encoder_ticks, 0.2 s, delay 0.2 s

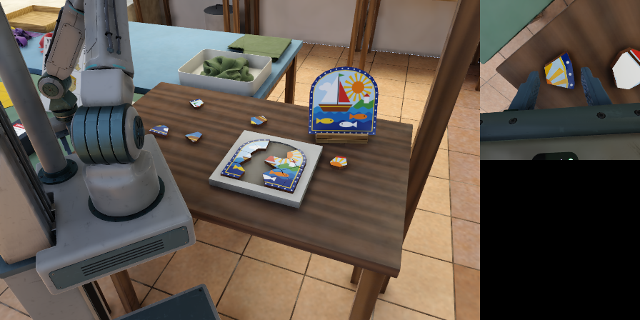R joints -68 47 43 125 -64 34 58, -36 393 33, 0 0 -100, 98 20 0, 54. Torso joints 609. Base. Camera 65 -648 690, 30 73 -62, 91 -41 -3
1277,2587,2541,3467,1322,2440,2710,54,609,0,0,2048

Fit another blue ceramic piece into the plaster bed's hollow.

1264,2600,2524,3464,1303,2430,2721,54,609,0,0,2048
